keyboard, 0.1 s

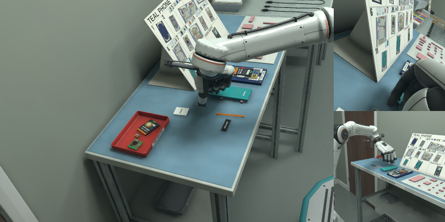R 20 690 896, -16 99 6, 27 -1 96, 3, tips 24 49 155, 26 84 157, 9 62 105, -14 57 94, -30 55 84. Base. Camera 710, -9 63 77, 99 15 0

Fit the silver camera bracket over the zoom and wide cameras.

> f1
